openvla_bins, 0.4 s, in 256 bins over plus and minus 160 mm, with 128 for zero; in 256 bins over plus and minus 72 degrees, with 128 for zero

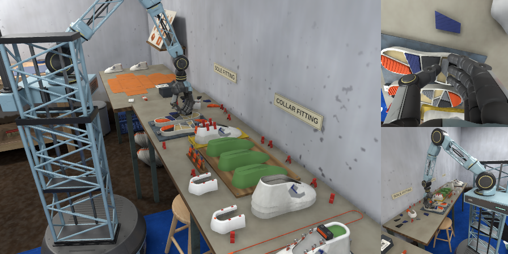R -47 -102 1699, 2 90 44, 87 -24 44, 14, tips 0 -20 176, 30 15 178, 0 18 178, -30 17 178. Base. Camera 717, -3 -90 -44

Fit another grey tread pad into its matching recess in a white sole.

128 131 129 128 127 128 0 128 128 128 128 128 128 128 128 128 128 128 128 128 128 128
